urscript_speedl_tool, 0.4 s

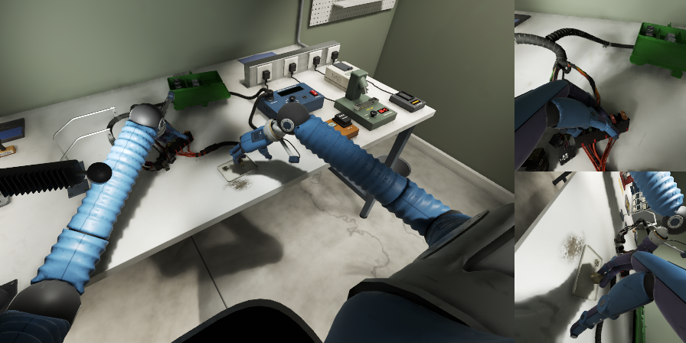R -13 597 646, -6 91 42, -99 0 -15, 84, tips 15 -16 142, 19 96 144, 5 71 137, -9 32 70. L -280 596 756, 49 76 44, 84 -28 -45, 11, tips 17 -21 145, 15 -57 142, 6 -36 72, -9 -34 62. Camera 638, 0 72 70, 100 0 0

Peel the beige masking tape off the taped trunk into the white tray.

speedl(in_tool([0.000, 0.000, 0.000, 0.00, 0.00, 0.00]), a=5) # right
rq_move(0) # right
set_thumb([-0.001, -0.010, -0.003]) # right
set_index([0.011, 0.035, -0.005]) # right
set_middle([0.005, 0.040, 0.000]) # right
set_ring([0.000, 0.000, 0.000]) # right
speedl(in_tool([0.000, 0.000, 0.000, 0.00, 0.00, 0.00]), a=5) # left
rq_move(254) # left
set_thumb([0.000, 0.000, 0.000]) # left
set_index([0.000, 0.000, 0.000]) # left
set_middle([0.000, 0.000, 0.000]) # left
set_ring([0.000, 0.000, 0.000]) # left
